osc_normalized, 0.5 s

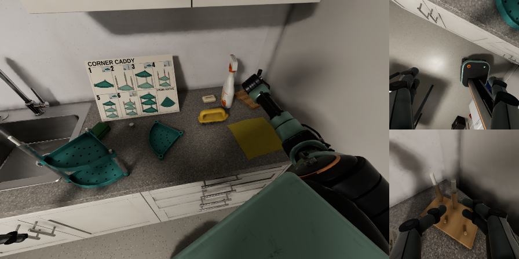R 578 -724 106, 43 -72 -55, -86 -51 1, 29, tips 0 -23 145, 12 23 147, -12 23 146. L 380 351 160, 0 0 -100, 0 -100 0, 126, tips 0 75 145, 12 -74 147, -12 -74 147. Base. Head -32 48. Camera 120 -42 594, 57 -35 -74, -53 -85 0

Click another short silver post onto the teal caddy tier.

[0.052, -0.107, -0.069, 0.000, 0.000, 0.000, 0.54, 0.000, 0.000, 0.000, 0.000, 0.000, 0.000, 0.000, 0.000, 0.000, 0.000, 0.000, 0.000, 0.000, 0.000, 0.000, -1.00, 0.000, 0.000, 0.000, 0.000, 0.000, 0.000, 0.000, 0.000, 0.000, 0.000, 0.000, 0.000, 0.000, 0.000]
